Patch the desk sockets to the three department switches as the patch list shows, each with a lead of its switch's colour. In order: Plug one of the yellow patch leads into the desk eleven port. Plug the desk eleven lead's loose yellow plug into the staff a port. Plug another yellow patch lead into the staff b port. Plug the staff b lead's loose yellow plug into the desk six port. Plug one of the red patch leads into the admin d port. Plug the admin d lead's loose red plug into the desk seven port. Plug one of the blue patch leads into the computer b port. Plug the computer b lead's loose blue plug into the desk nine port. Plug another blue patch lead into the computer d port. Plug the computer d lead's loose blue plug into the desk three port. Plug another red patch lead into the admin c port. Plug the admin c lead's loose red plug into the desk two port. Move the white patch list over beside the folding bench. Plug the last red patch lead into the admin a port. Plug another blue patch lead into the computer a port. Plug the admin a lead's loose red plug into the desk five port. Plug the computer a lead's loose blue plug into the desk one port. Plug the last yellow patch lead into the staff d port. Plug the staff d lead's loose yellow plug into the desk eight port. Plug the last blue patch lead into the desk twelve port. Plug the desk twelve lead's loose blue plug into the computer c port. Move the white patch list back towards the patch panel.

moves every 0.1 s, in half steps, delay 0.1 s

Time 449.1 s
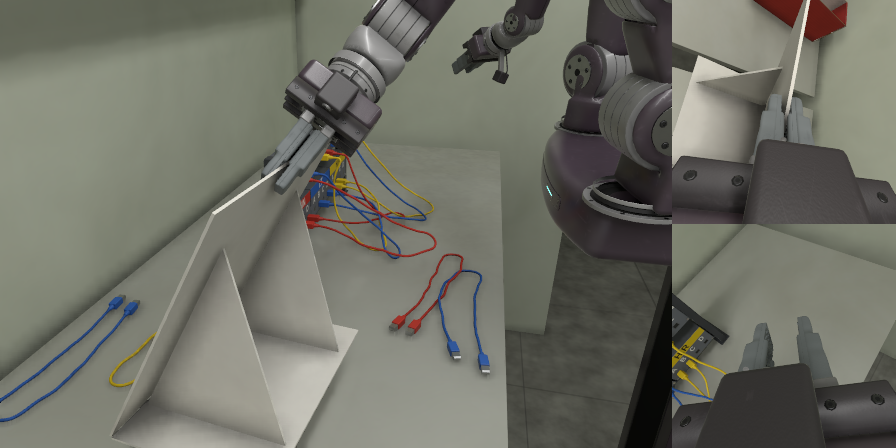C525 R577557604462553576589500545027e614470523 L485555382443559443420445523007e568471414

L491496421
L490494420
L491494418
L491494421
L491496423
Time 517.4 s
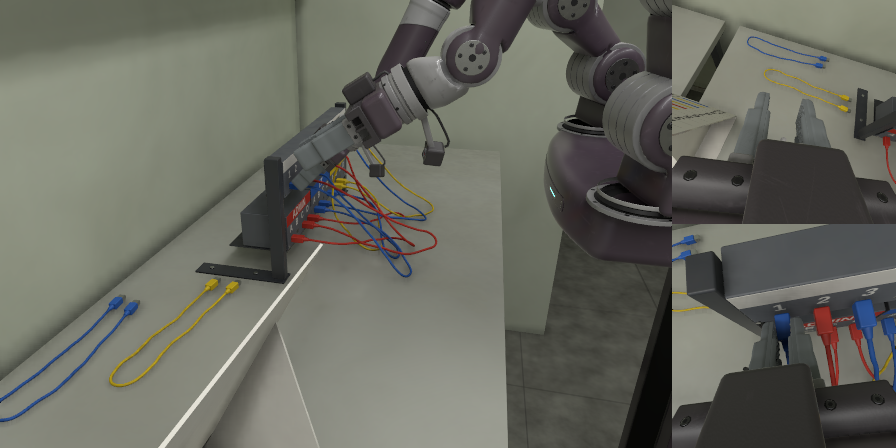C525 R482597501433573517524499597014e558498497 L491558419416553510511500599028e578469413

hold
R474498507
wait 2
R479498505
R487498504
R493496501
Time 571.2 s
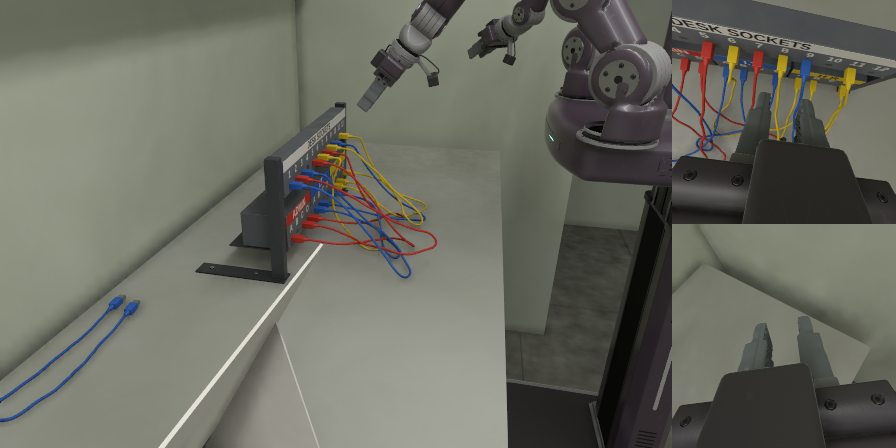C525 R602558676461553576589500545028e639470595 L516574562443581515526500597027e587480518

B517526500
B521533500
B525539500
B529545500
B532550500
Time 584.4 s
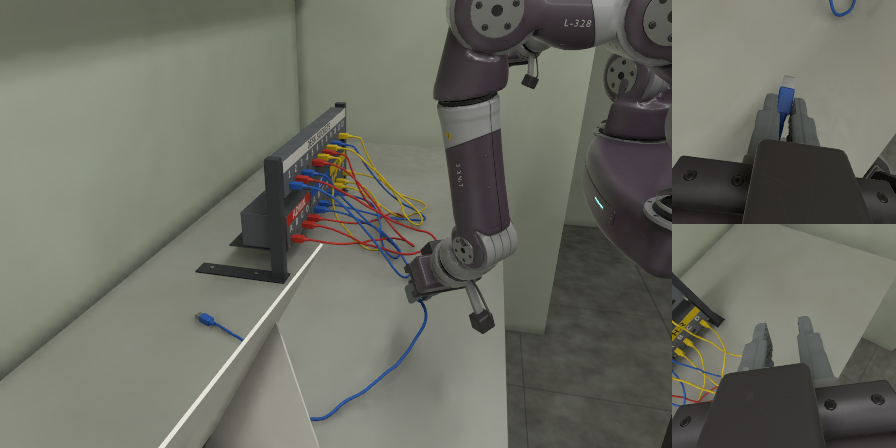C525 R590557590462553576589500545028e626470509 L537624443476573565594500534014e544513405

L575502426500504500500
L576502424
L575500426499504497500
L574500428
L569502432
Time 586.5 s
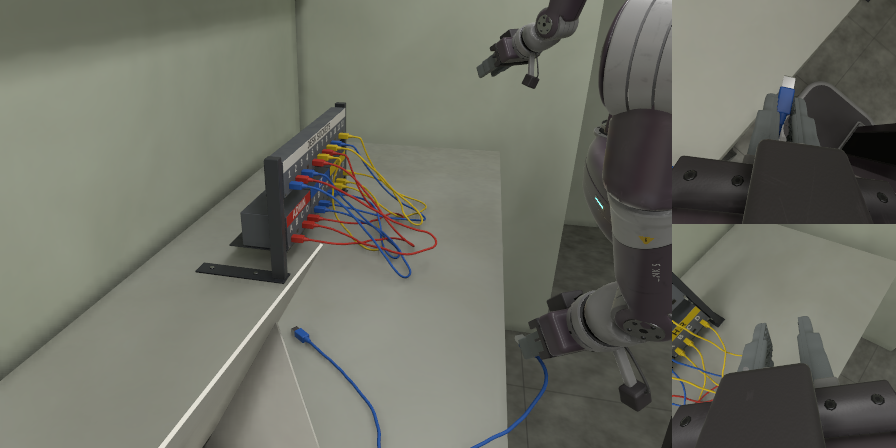C525 R590557590462553576589500545028e626470509 L570624410479572566595500530014e563519352

R473520457498494499500
R463530438497490496500
R454536424497488496500
R449540420497488496500
R447542416497488496500
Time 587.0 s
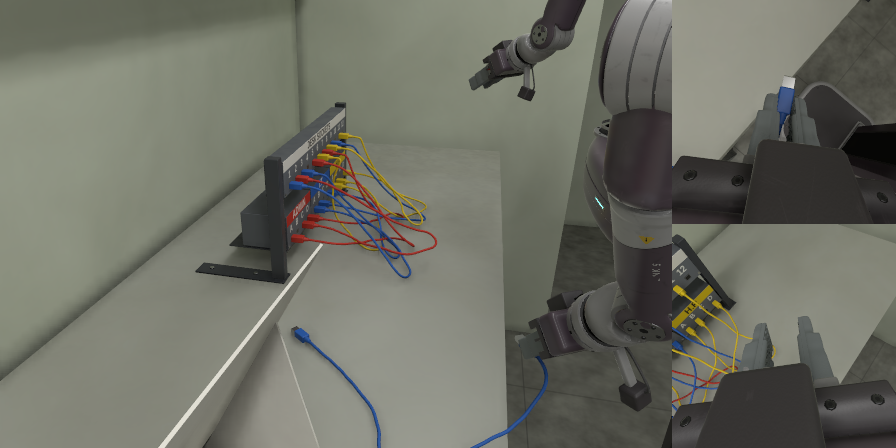C525 R582564576458555573586499551028e623471508 L570624410479572566595500530014e563519352

R448544414496488498500
R448544414496486498500
R448542414496486498500e448524482
R446542413496486498500
R445542415496486498500
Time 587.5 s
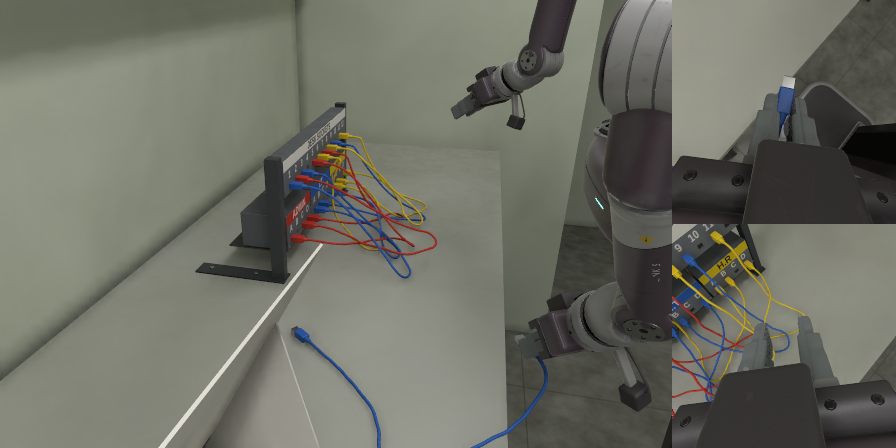C525 R568575553452557567580498559028e610476505 L570624410479572566595500530014e563518352

R445542415497486496500
R448542414496486495500 L502500501
R448542414495486497500
R446542413495488497500
R446542413496488498500
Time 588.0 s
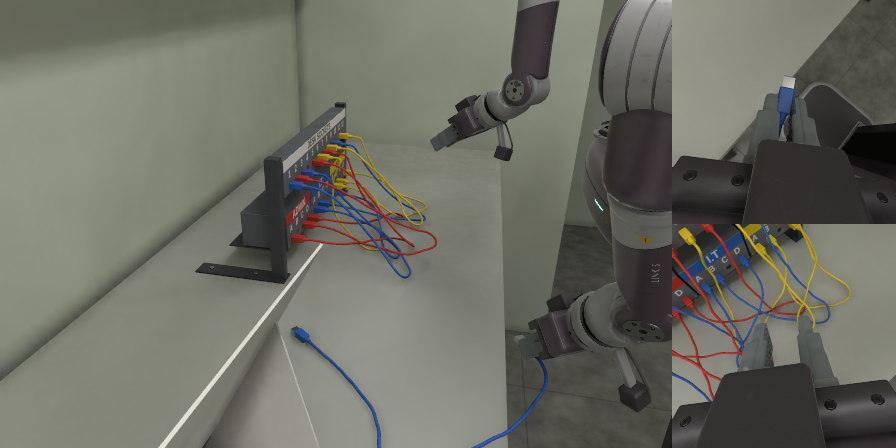C525 R553587530447561559573497568028e594484495 L570624410479572566595500530014e563519352

R448542414496486498500
R448544414495486497500
R448544414495486497500
R448542414495486497500
R446542413495486497500
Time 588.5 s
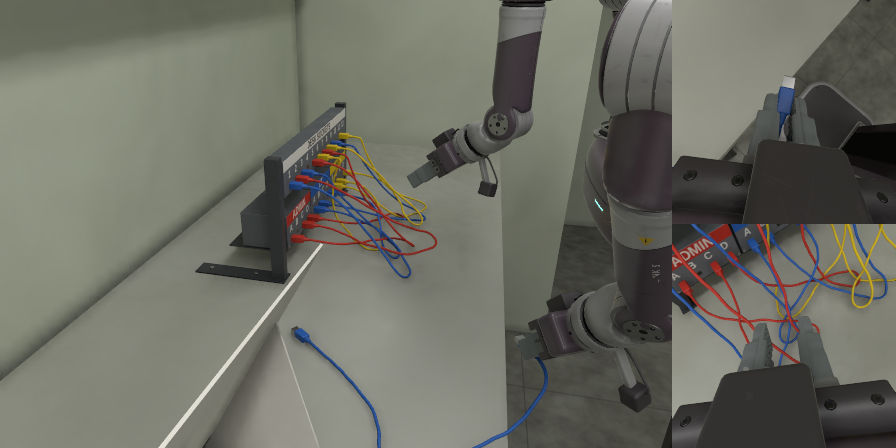C525 R539599507443564552565496576028e582494479 L570624410479572566595500530014e563519352

R446542413495486497500
R448542414495486497500
R448542414495486497500
R448542414496488498500
R448542414496488498500
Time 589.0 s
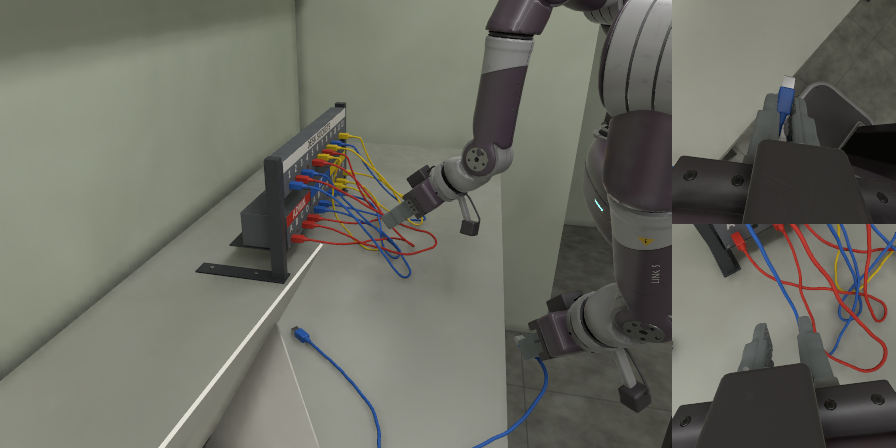C525 R525610483440567543556497583028e576505465 L570624410479572566595500530014e563519352

R446540413495486497500
R446540413495486497500
R448542414495486497500
R449542412495486497500
R449540412495486497500
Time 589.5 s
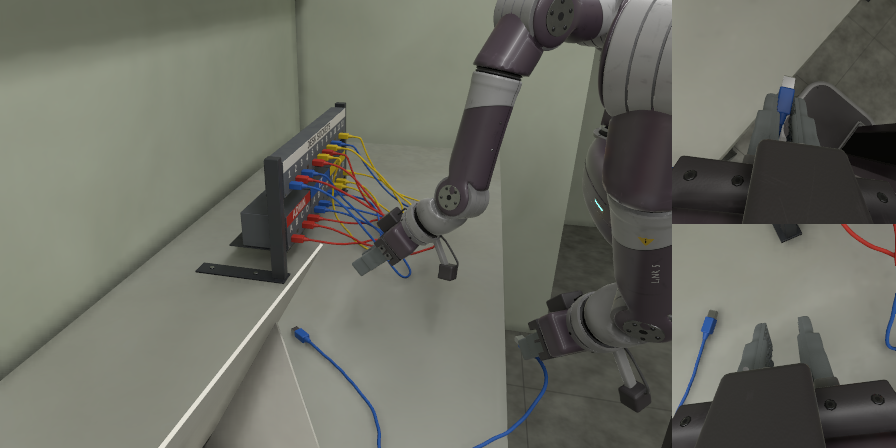C525 R510622460437570535547497588028e571519454 L570624410479572566595500530014e563519352

R452538419494488499500
R457534430496488500500
R469522448496490498500
R481512467
R490504484497496501500
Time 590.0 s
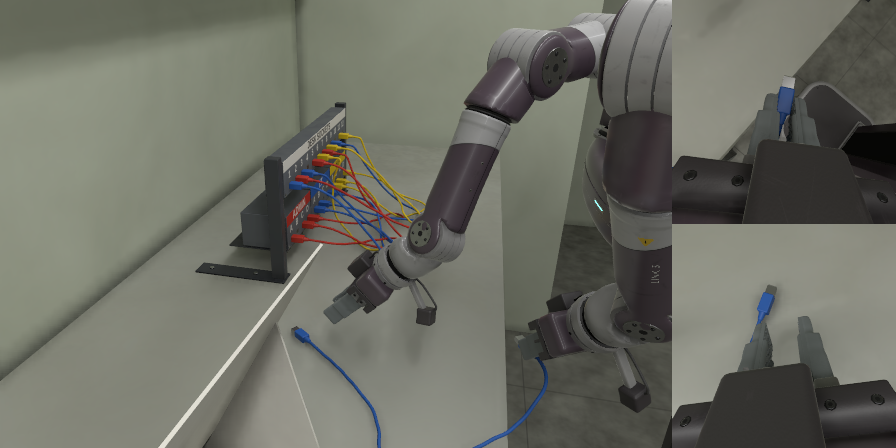C525 R499632440436572527538498593028e569533447 L570624410479572566595500530014e563519352

R497500496
hold
hold
hold
hold
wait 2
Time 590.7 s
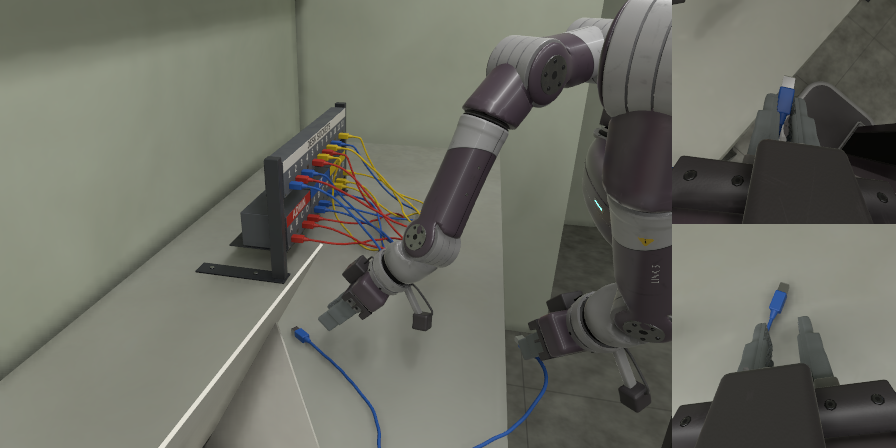C525 R497633438436572525536500593028e569535447 L570624410479572566595500530014e563519352

R503498504
hold
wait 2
R496500503
R491504504500500500506
R481510506
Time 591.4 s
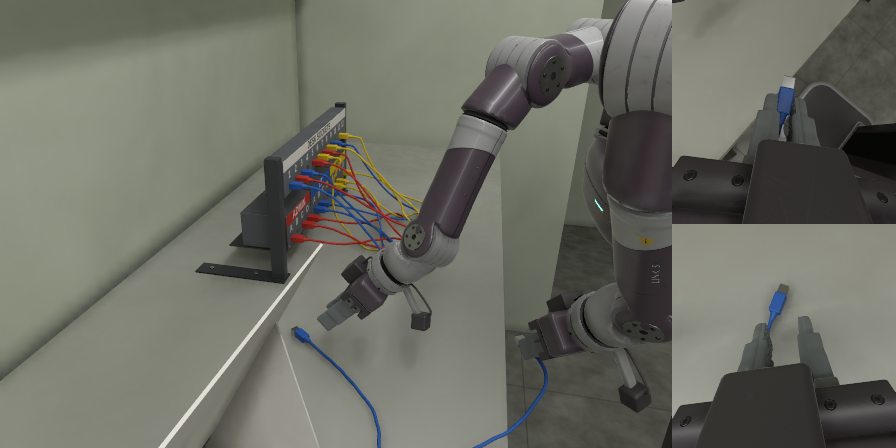C525 R497633439436572525536499593028e568535447 L570624410479572566595500530014e563519352

R471516508500500500506
R467520507
R467522507
R476526508499500502500
R486526506
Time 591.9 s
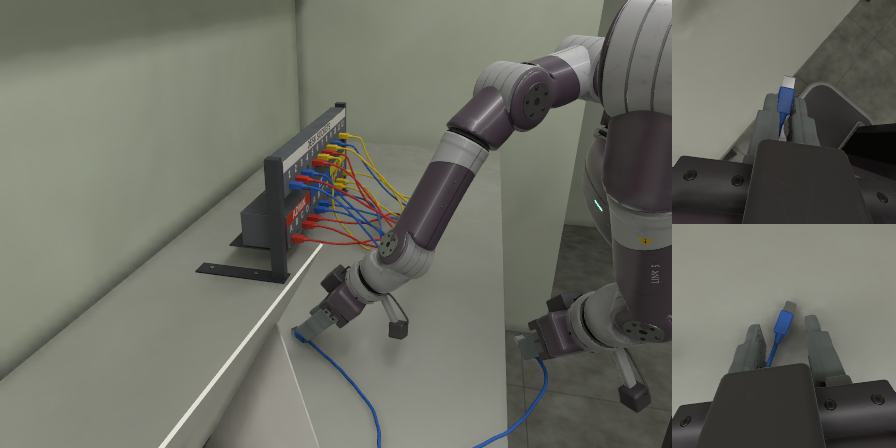C525 R488639441436572526537499593040e565544450 L570624410479572566595500530014e563519352

R494522503
R499518502
R500512500
R501508503500500500503
R501508503500500500503
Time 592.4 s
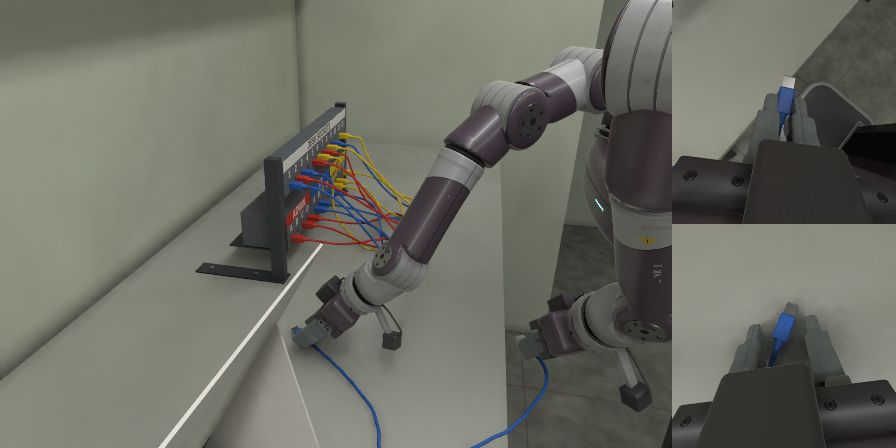C525 R487643441435572526537500593040e565551451 L570624410479572566595500530014e563519352

hold
hold
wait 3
R500506500
R500502500499500497460
R500502500499500497460
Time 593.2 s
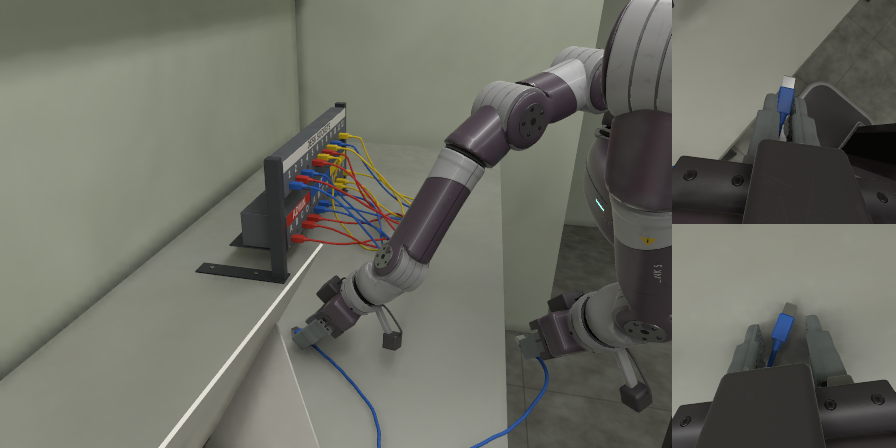C525 R487643441435572526537500593041e565552451 L570624410479572566595500530014e563519352

R501502503500500500472
hold
R504500505
R504492505
R503482504
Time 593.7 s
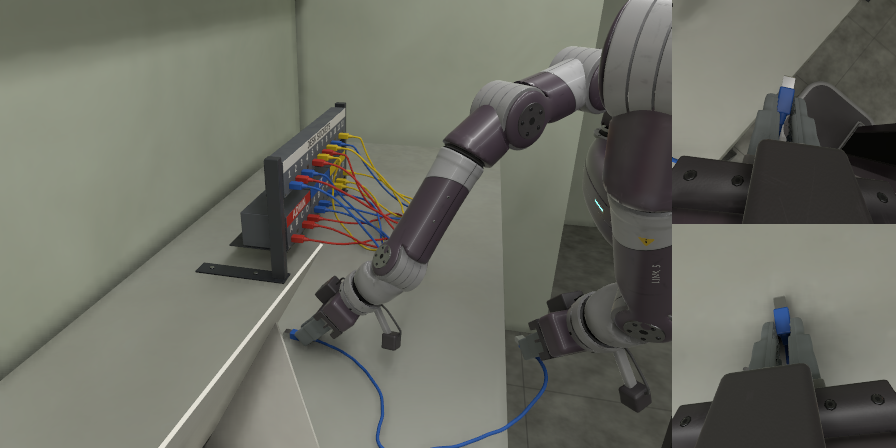C525 R487643441435572525537500593014e565551451 L570624410479572566595500530014e563519352

R501460503
R502444501
R504438502
R504440502
R501454503
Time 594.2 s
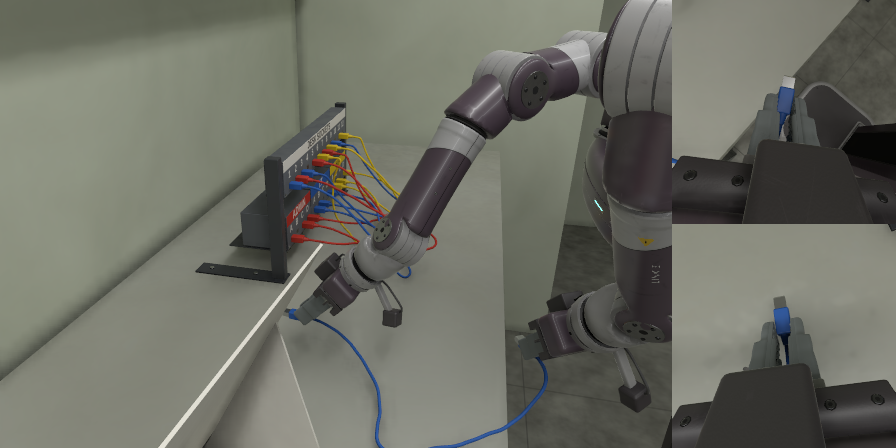C525 R486633441435572525536500593014e565540451 L570624410479572566595500530014e563519352

R501470503
hold
R502494501
hold
hold
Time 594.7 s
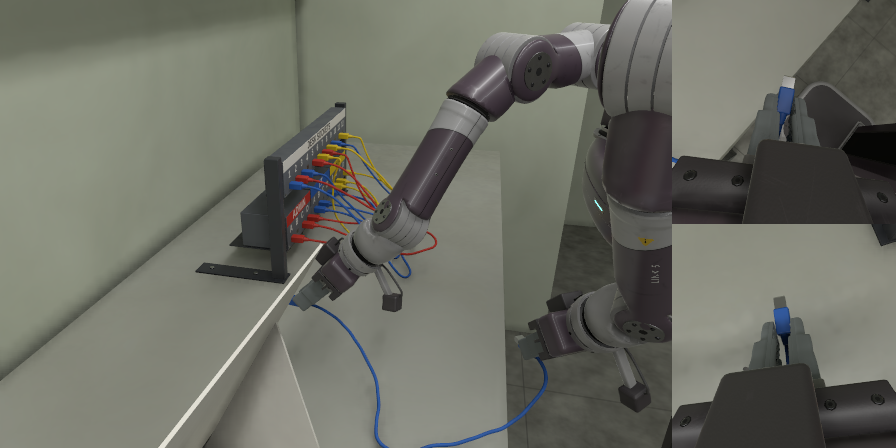C525 R486626441436572525537500593014e565534451 L570624410479572566595500530014e563519352

hold
R511490508
R522480518
R538464531500498500500
R552452543 L501498503
R563440553500498500500 L492492503498498499500
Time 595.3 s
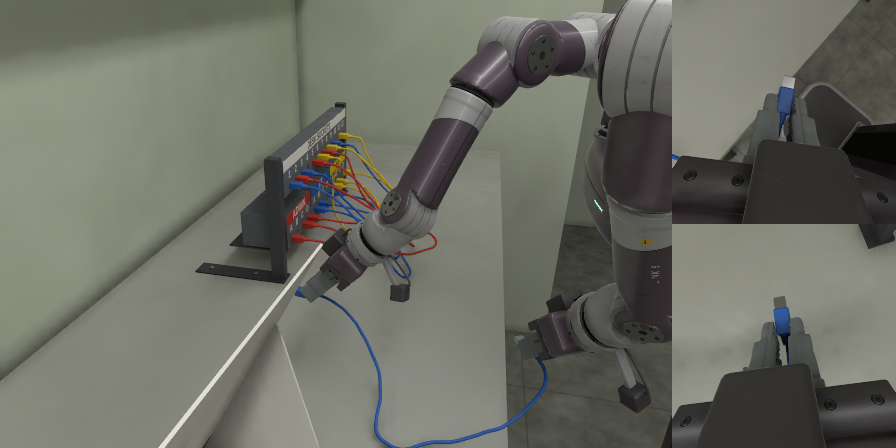C525 R490622444435572525536500593014e567527452 L570624410479572566595500530014e563519352

R569436558 L480486503498496499500
R570436561503498499500 L461474506500494500500
R569440563503498499500 L443464509501492503500
R570442564500496500500 L431454511501488503500
R571444567500496500500 L426448513501482503500
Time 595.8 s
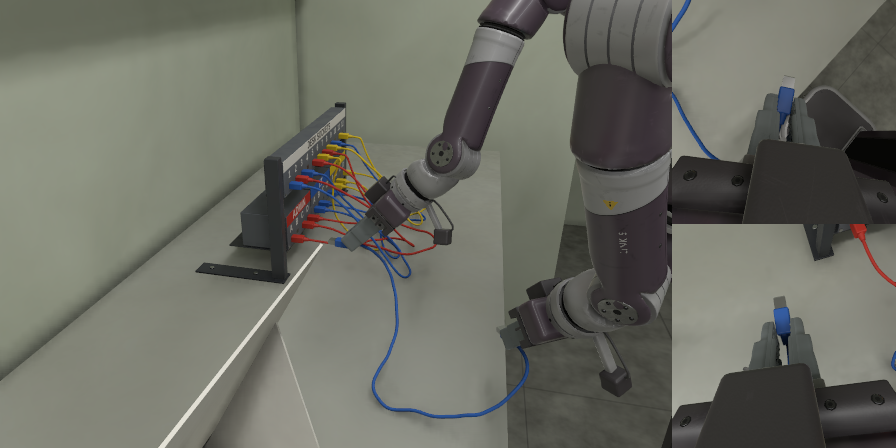C525 R508606459434572523533500594014e576504461 L562620411477573565594500534014e558511360

R575448568500496500500 L427444518501476503500e492438563
R575452568500494500500 L430442522501470503500e501438568
R573454572501494498500 L433438524501464503500e518436577
R571460575501496498500 L438436528502460501500e535436584
R568464581502496501500e535476532 L441434535502454501500e556438592
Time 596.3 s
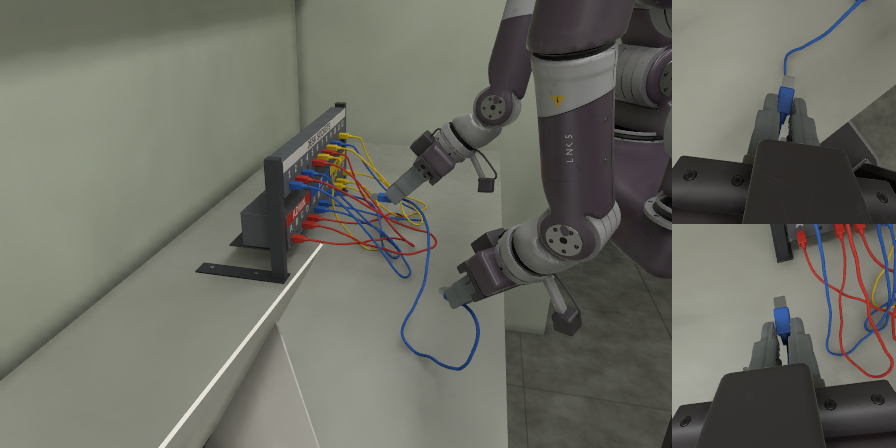C525 R527592477433572519527501596014e589486475 L542605416462573557583500555014e558493380

R565470583 L446434539501450503500e574442595
R558478584 L455438544501448503500e579450591
R550486578501500498500e564490551 L466442548502448501500e543474547
R535488559 L475448548502450501500
R520492535500500500500 L481458544500454500500
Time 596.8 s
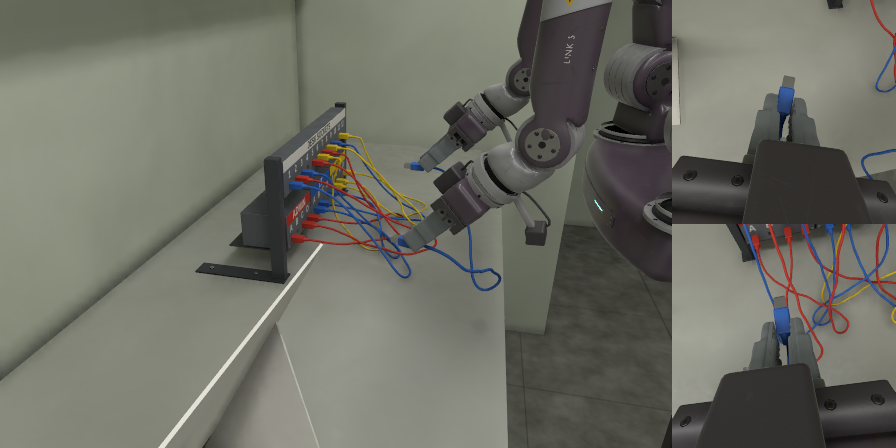C525 R543586499432572517525500597014e603479489 L528589426441572535551499586014e575478404

R510496516 L488470532500466500500
L493480517500478500500
L497490505
hold
hold
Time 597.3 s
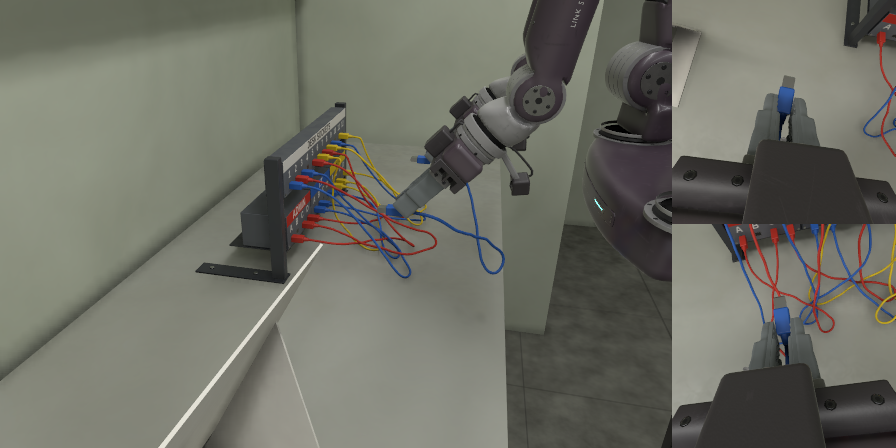C525 R546585504433572517525500597014e607478492 L525582434433572517525500597014e583474413

hold
hold
hold
L502500501
R501500498
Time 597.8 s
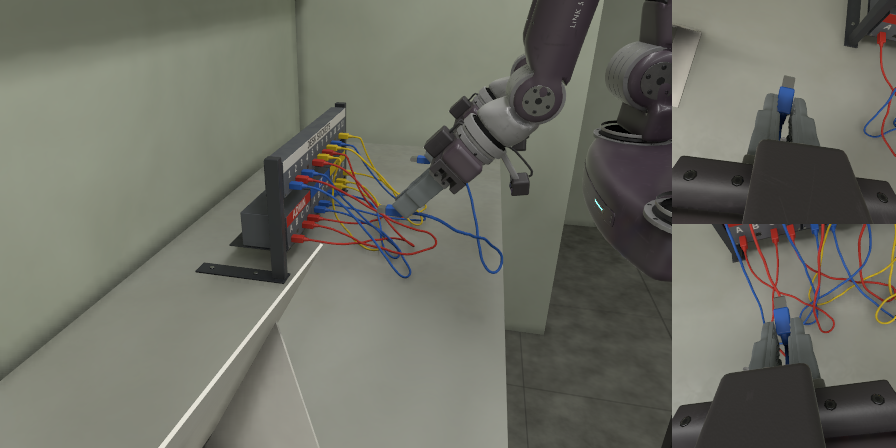C525 R545585504433572517525500597014e607478492 L524582434433572517525500597014e583474413

L503498499
hold
L503498499
hold
B500499500
B501494500
B502484500
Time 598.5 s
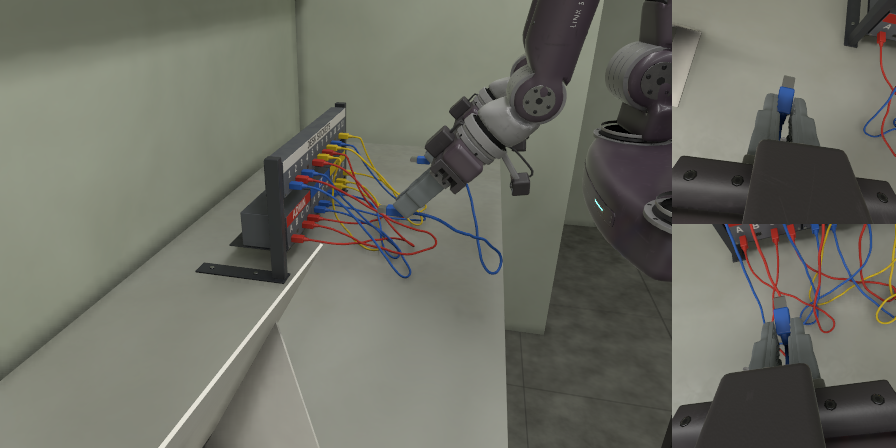C525 R545585503433572517525500597014e606478492 L525582434433572517525500597014e583474413

L503498504500498500500 B502472499
B503462499
B504453499
B505445498
B505439498
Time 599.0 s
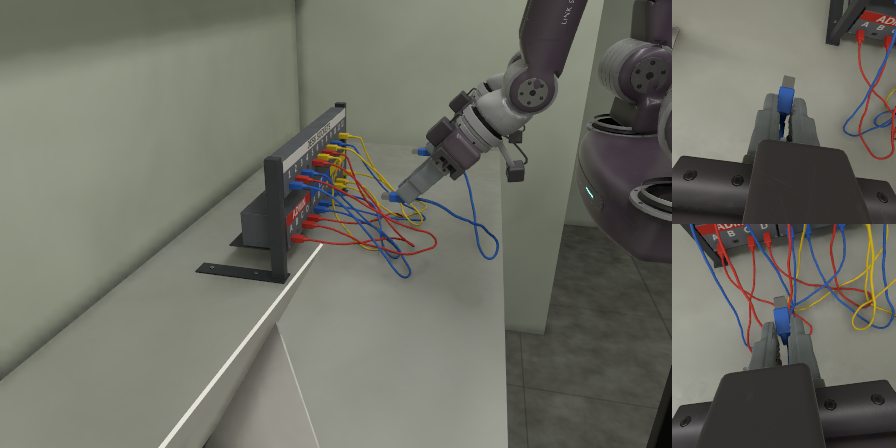C525 R548585520433572518525500597014e609478508 L527582450433572517525500597014e586474429

B506436498
B506435499
B506434498
B505436498
B505440498
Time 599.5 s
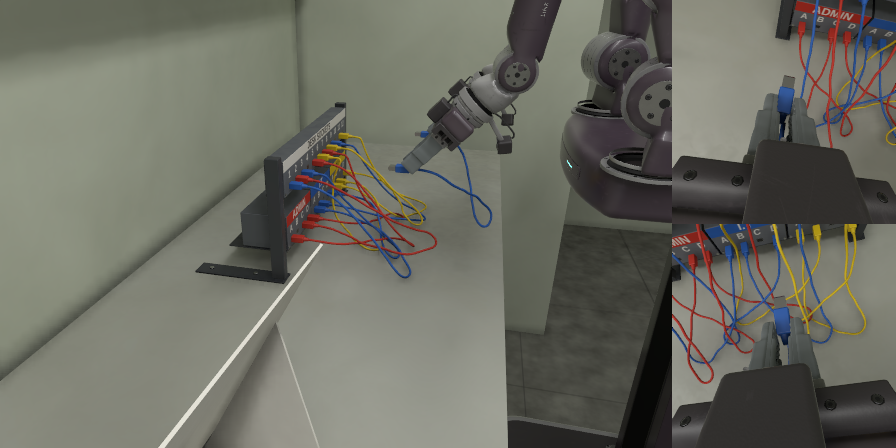C525 R554585555433572518526500597014e615478543 L533582485433572517525500597014e592474464

B505445499
B505452499
B504461499
B502471499
B501482500
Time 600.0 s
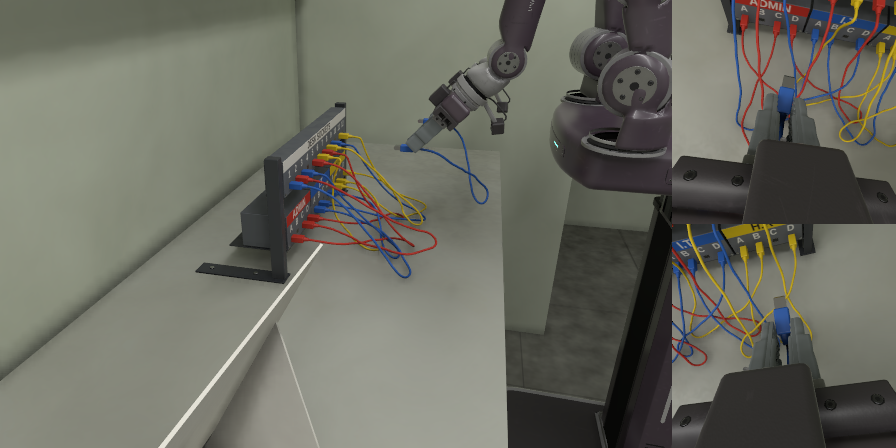C525 R560585584433572518526501596014e620478571 L538582514433572518526501597014e596474492

hold
hold
hold
hold
hold
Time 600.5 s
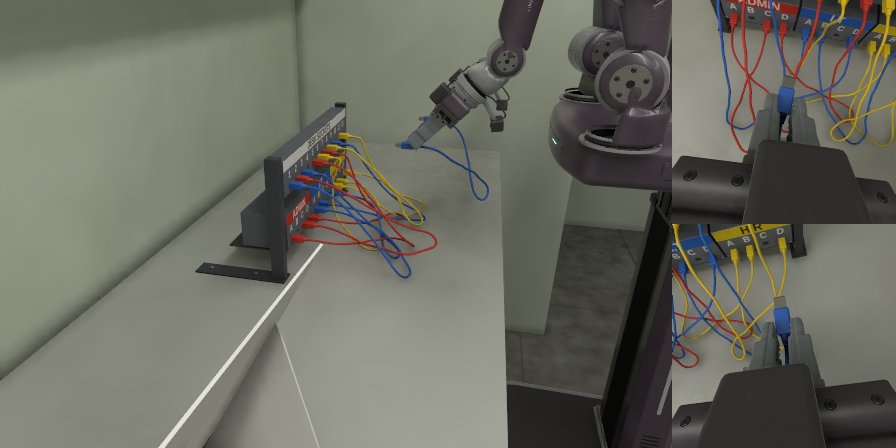C525 R560585587433572518526500596014e621478575 L539582517433572518526500597014e597474496

hold
hold
hold
hold
hold
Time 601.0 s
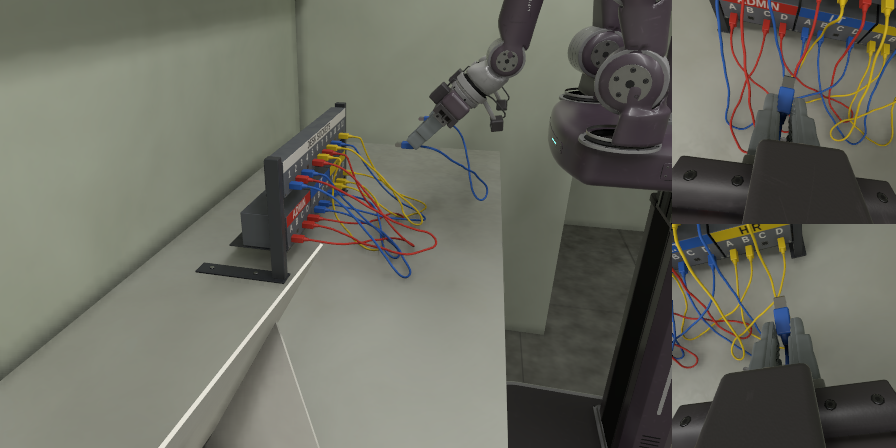C525 R560585588433572518526500596014e621478575 L539582518433572518526500597014e597474496

R490500506
R475500514
R451504524
R430506531500498500500
R421510531
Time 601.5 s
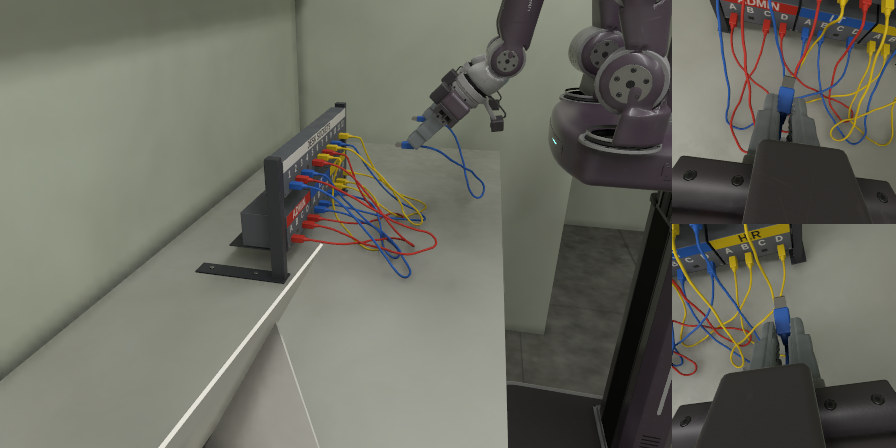C525 R555586590433572518526500596014e618480577 L539582518433572518526500597014e597474496

R419514525502498501500
R423516518501498503500
R429518515499498502500
R435522511
R441522510
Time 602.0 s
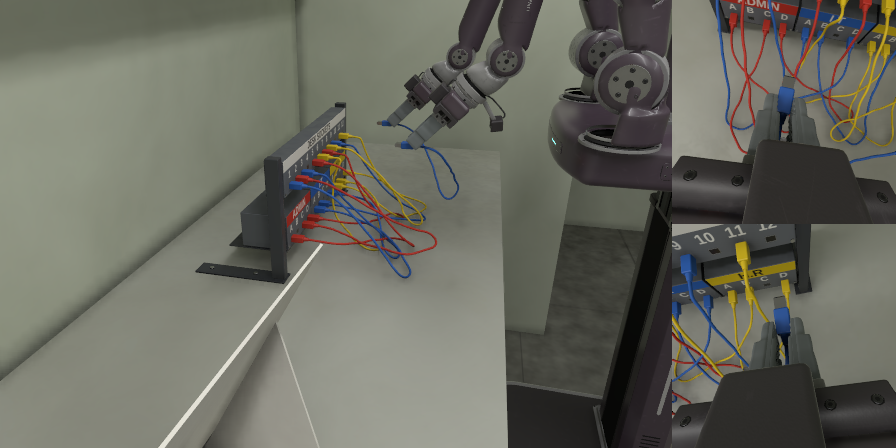C525 R533590597433572517525500597014e604487581 L539582518433572518526500597014e597474496

R448522509
R454520510
R468514506
R480508503
hold
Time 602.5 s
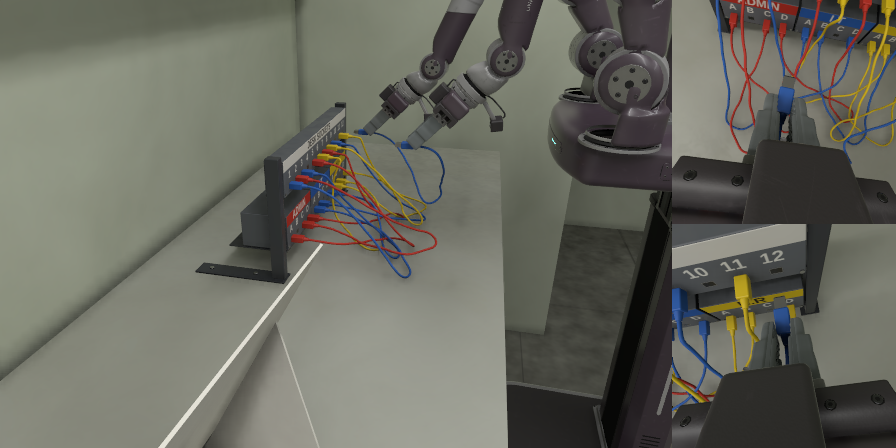C525 R519596600433572517524500597014e594496584 L539582518433572518526500597014e597474496

hold
hold
hold
hold
R497498501
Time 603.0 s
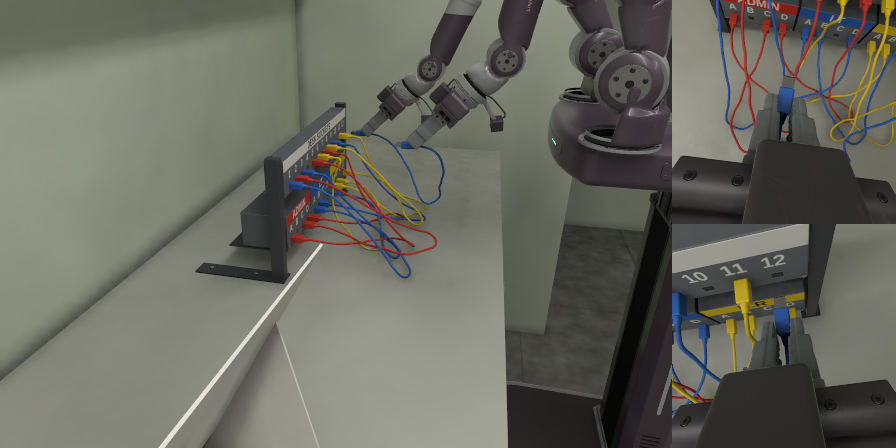C525 R518597600432572517524500597014e594497584 L539582518433572518526500597014e597474496

R495498502
R489498503
R484498505
R483496507
R484496505
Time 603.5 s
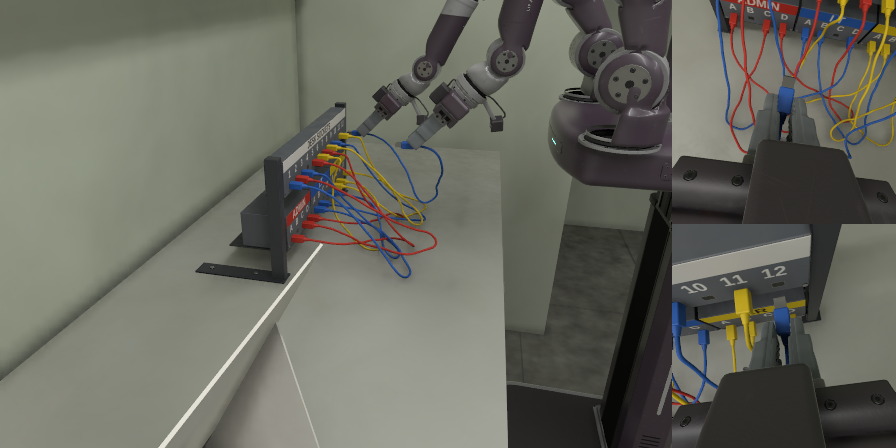C525 R515597601432572517524500597014e592498584 L539582518433572518526500597014e597474496

R485498503
R486498502
R489500503
R492498503
R492498503
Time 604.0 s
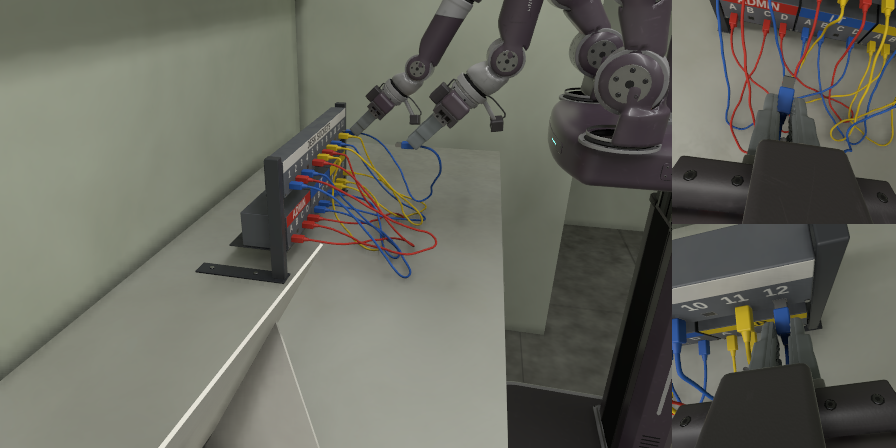C525 R511597602432572517524500597014e590499585 L539582518433572518526500597014e597474496

R493500501
R496500500
hold
hold
R490500502
R485500503
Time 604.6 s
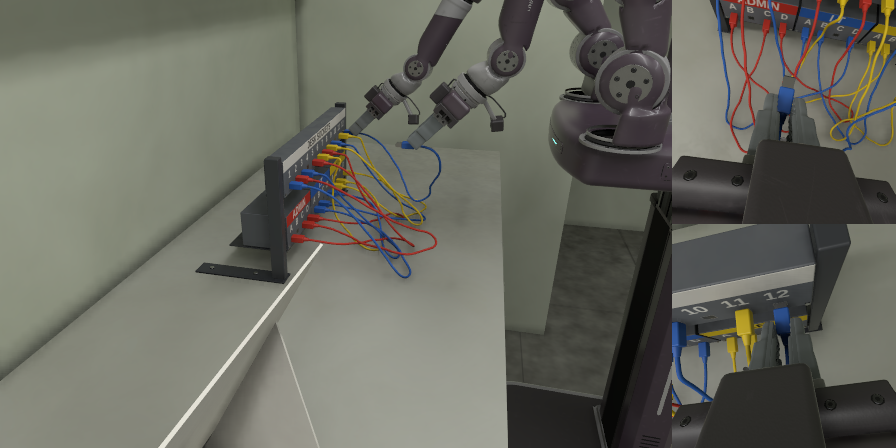C525 R510597602433572517525500597014e590500585 L539582518433572518526500597014e597474496

R482500504
R479502505
R479498505
R478496504
R478498504
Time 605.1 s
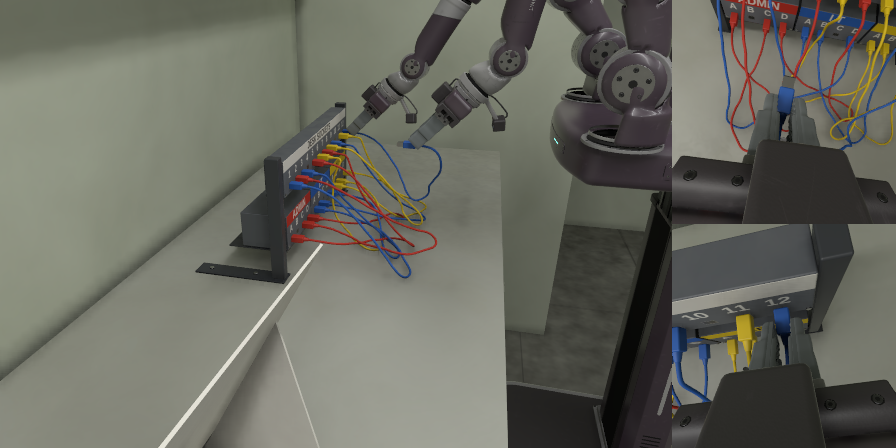C525 R509597602434573516524500597014e589501585 L540581518433572518526500597014e597474496

hold
R479500505
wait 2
R477498506
hold
R477496506
R476494508
R475496505
R473498504
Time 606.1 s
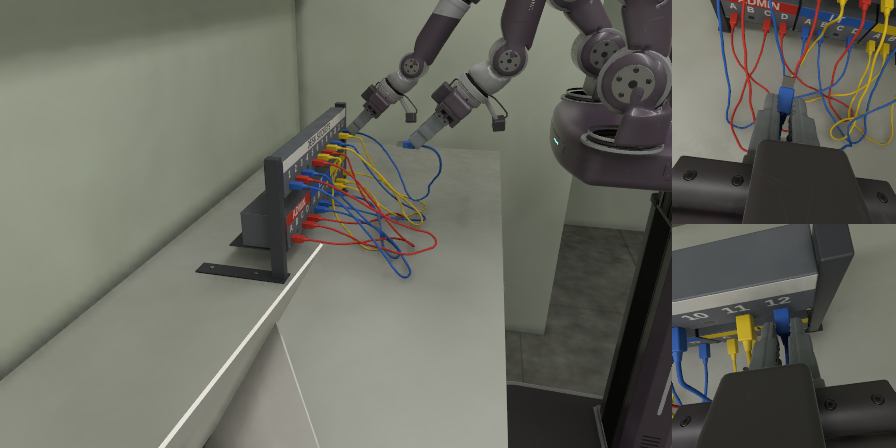C525 R509597602434574516524500597014e589501585 L540581518433572518526500597014e597474496

R473500504
R474502507
R474500507
R474498507
hold
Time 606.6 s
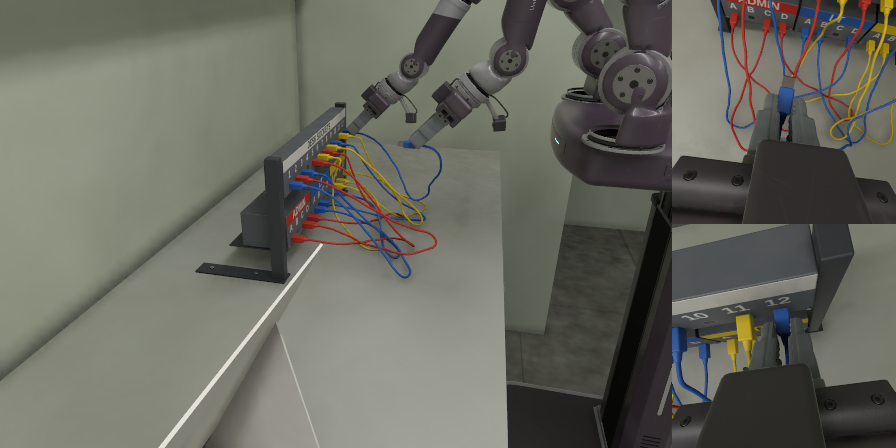C525 R509597602434573516524500597014e589501585 L540581518433572518526500597014e597474497

hold
R479498505
R487498502
R493498501
R498498499502500505510
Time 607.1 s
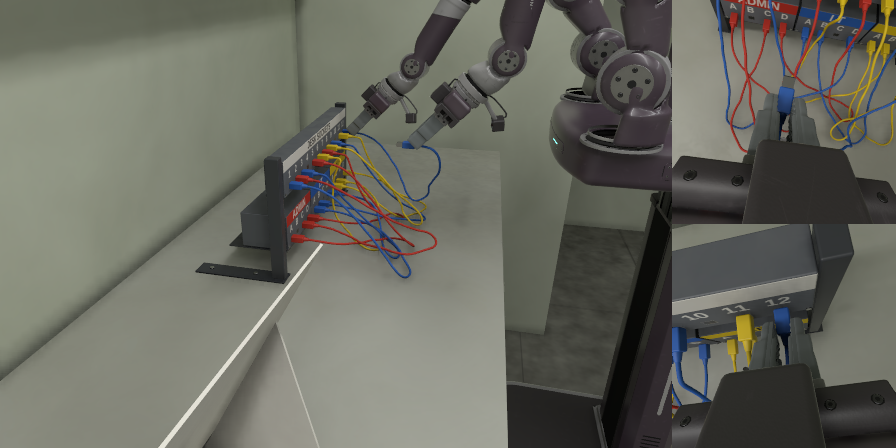C525 R509597602433573517524500597014e589501585 L539582518433572518526500597014e597474496

hold
R498498499
hold
R505494498
R505490498
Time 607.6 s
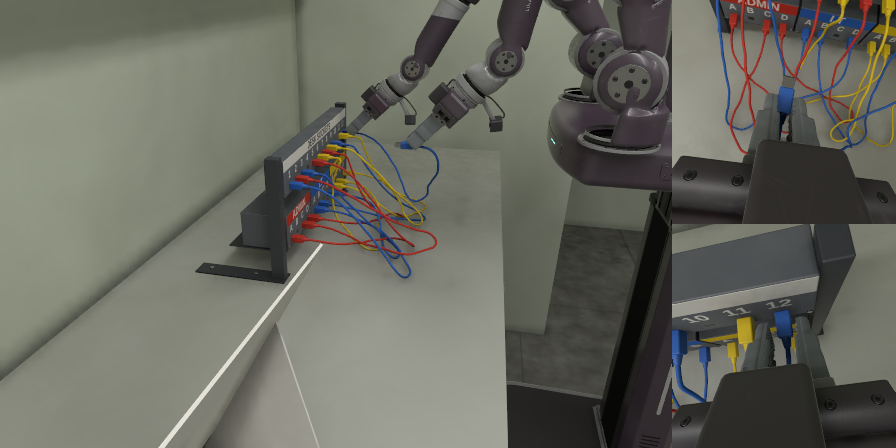C525 R508597602432571517524500597024e589501585 L538582518433572518526500597014e597474496

R507484499
R513470498501500498500
R522454493500500496503
R540438489497500492500
R554430487496498487500
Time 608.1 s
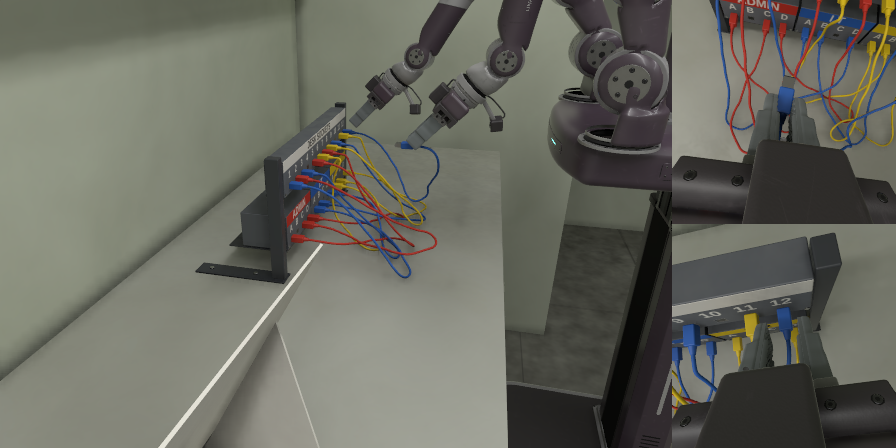C525 R512589601434573517524500597027e593495584 L539582518433572518526500597014e597474496

R548442489498500487500
R536460492498500490500
R528470494498500490500
R527472496497500492500
R520484497
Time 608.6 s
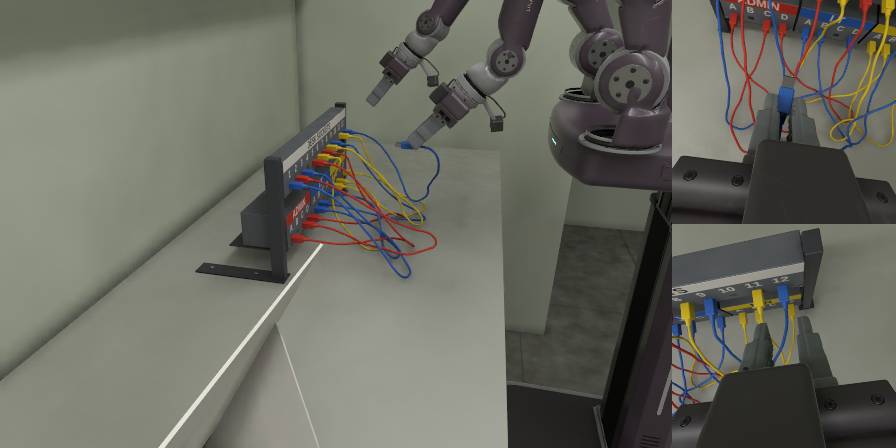C525 R522576599440579515524500597027e603481582 L539582518433572518526500597014e597474496

R510494498
R505500498501500498500
hold
Re501504498
hold
